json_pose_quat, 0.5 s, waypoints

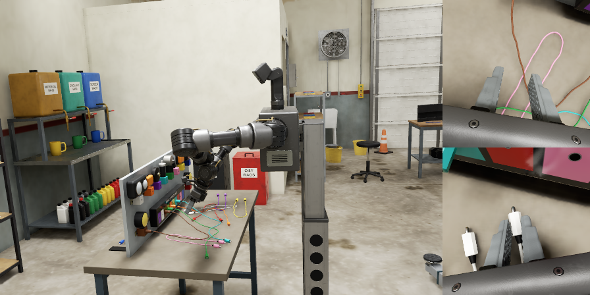R 611 -292 818, 54 26 -80, 43 -90 0, 14. L 478 199 983, 50 0 -87, 0 -100 0, 33. Base. Camera 23 1906 1584, 16 -97 -17, -99 -15 -5
{"right": {"position": [0.611, -0.292, 0.818], "rotation": [0.070, -0.926, -0.210, -0.307], "gripper": 0.014}, "left": {"position": [0.478, 0.199, 0.983], "rotation": [0.001, 0.966, 0.001, 0.258], "gripper": 0.033}, "base": [0.000, 0.000, 0.000]}

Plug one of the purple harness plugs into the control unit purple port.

{"right": {"position": [0.600, -0.351, 0.866], "rotation": [0.035, -0.943, -0.108, -0.314], "gripper": 0.008}}
